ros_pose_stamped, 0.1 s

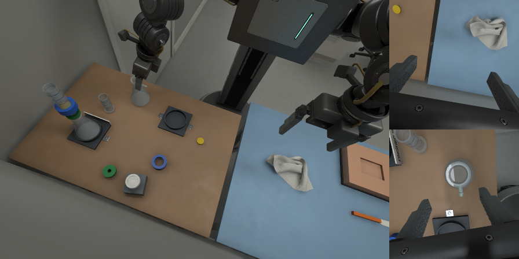R 475 -411 163, 2 -26 -97, -100 -9 0, 75. L 603 104 327, 0 0 -100, 0 100 0, 110. Camera 873 -138 685, -46 -5 -89, -32 94 12
right_pose: {position: {x: 0.4749, y: -0.4106, z: 0.1626}, orientation: {x: 0.732, y: -0.669, z: 0.096, w: 0.087}}
right_gripper: {position: 0.0751}
left_pose: {position: {x: 0.6028, y: 0.1042, z: 0.3268}, orientation: {x: 0.000, y: 1.000, z: 0.000, w: 0.000}}
left_gripper: {position: 0.1100}

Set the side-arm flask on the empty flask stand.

right_pose: {position: {x: 0.4679, y: -0.4268, z: 0.1775}, orientation: {x: 0.690, y: -0.712, z: 0.091, w: 0.093}}
